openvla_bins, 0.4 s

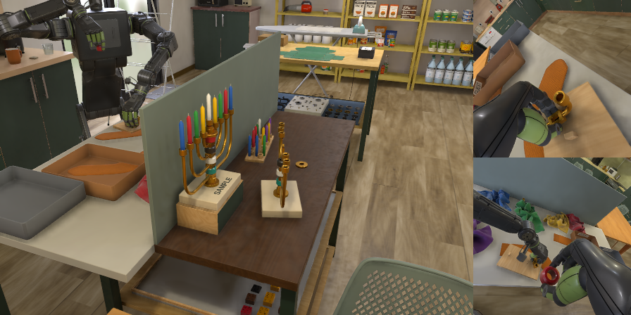R -614 -497 1822, 10 83 55, 73 32 -61, 16, tips 15 26 124, 15 68 125, 7 45 63, -10 43 56, -22 42 51. L -480 -155 1860, 0 89 45, 52 -38 77, 15, tips 15 -31 124, 20 -61 125, 5 -60 126, -12 -55 122, -28 -57 110. Base. Camera 1542, 0 -89 -45

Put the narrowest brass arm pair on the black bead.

128 128 128 128 128 128 2 128 128 128 128 128 128 128 128 128 128 128 128 128 128 128 128 101 120 129 122 125 1 128 128 128 128 128 128 128 128 128 128 131 127 128 128 128 128 128 128
